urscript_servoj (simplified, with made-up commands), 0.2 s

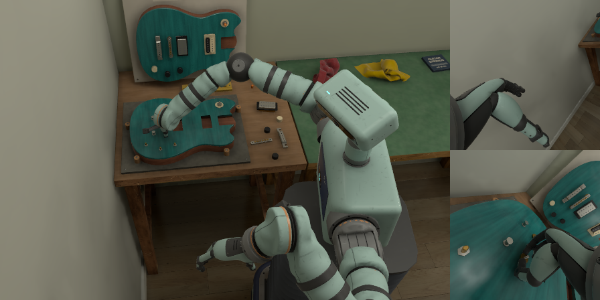R joints 102 47 -122 69 109 -84 145, 608 -342 41, 0 0 -100, 25 -97 0, 4, tips 14 27 90, 15 50 91, 6 36 53. L joints -10 112 65 110 146 -115 76, 347 344 415, 0 0 -100, -100 0 0, 81, tips 13 10 103, 18 -89 104, 3 -90 105. Torso joints 267. Base. Camera 345 726 1223, 2 -65 -76, -100 -6 2
right: servoj([1.7801, 0.8220, -2.1326, 1.2077, 1.9052, -1.4664, 2.5292])
right: rq_move(244)
right: set_thumb([0.014, 0.027, 0.090])
right: set_index([0.015, 0.050, 0.091])
right: set_middle([0.006, 0.036, 0.053])
left: servoj([-0.1694, 1.9560, 1.1304, 1.9234, 2.5476, -2.0020, 1.3286])
left: rq_move(0)
left: set_thumb([0.013, 0.010, 0.103])
left: set_index([0.018, -0.089, 0.104])
left: set_middle([0.003, -0.090, 0.105])
set_torso([0.267])
set_base([0.000, 0.000, 0.0000])

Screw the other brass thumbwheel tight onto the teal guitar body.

right: servoj([1.7480, 0.7130, -2.1413, 0.9933, 2.1523, -1.6528, 2.7017])
right: rq_move(255)
right: set_thumb([0.015, 0.035, 0.087])
right: set_index([0.016, 0.041, 0.087])
right: set_middle([0.006, 0.037, 0.053])
set_base([0.000, 0.000, -0.0003])
